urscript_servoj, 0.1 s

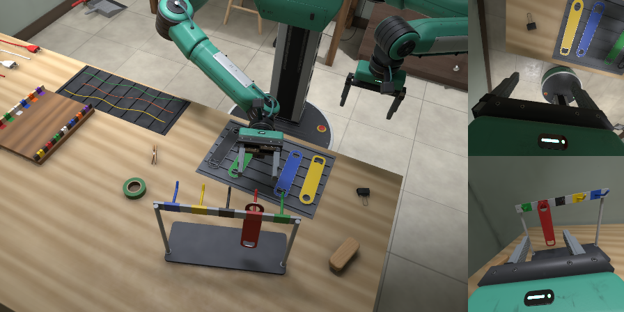R joints 85 5 -108 75 -13 -58 112, 803 115 171, 97 26 0, 26 -97 1, 70. L joints 101 60 -90 111 -81 97 -128, 529 315 218, 0 0 -100, 0 -100 0, 110. Torso joints 577. Camera 1309 238 887, -58 -21 -79, -37 93 3
servoj([1.4853, 0.0855, -1.8888, 1.3175, -0.2255, -1.0201, 1.9633]) # right
rq_move(92) # right
servoj([1.7686, 1.0539, -1.5674, 1.9431, -1.4168, 1.6970, -2.2426]) # left
rq_move(0) # left
set_torso([0.577])

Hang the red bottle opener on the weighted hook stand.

servoj([1.4838, 0.0823, -1.8878, 1.3106, -0.2262, -1.0161, 1.9639]) # right
